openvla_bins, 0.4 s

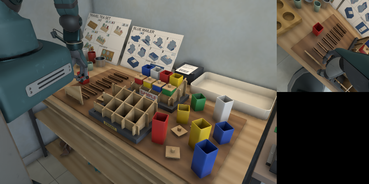R -281 -50 817, -39 92 1, 51 21 84, 12, tips 15 38 124, 23 64 101, 3 67 106. Base. Camera 498, 0 -86 -51

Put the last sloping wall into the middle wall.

128 129 129 127 128 129 32 128 128 128 128 128 128 128 128 128 128 128 128
